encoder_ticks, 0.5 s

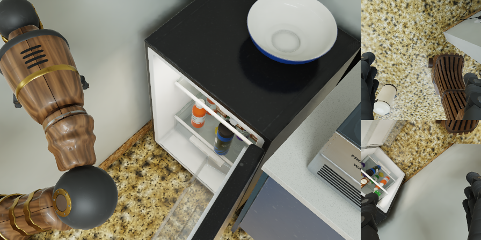R joints 23 131 114 -44 96 108, 336 -424 949, 0 0 -100, 0 100 0, 126, tips 0 -75 145, 23 73 147, 0 73 147, -23 73 147. L joints -2 147 114 -36 67 -76, 434 371 851, 0 0 -100, 0 -100 0, 126, tips 0 76 145, 23 -74 147, 0 -74 147, -23 -74 147. Torso joints 599. Camera -207 -602 1751, 45 -11 -88, -19 -98 2
2305,3540,3344,1544,3140,3275,126,0,-75,145,23,73,147,0,73,147,-23,73,147,2020,3717,3350,1635,2813,1185,126,0,76,145,23,-74,147,0,-74,147,-23,-74,147,599

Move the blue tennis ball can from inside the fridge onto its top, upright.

2207,3457,3270,1433,3054,3178,116,0,-67,145,23,65,147,0,65,147,-23,65,147,2021,3715,3351,1633,2813,1186,126,0,76,145,23,-74,147,0,-74,147,-23,-74,147,599
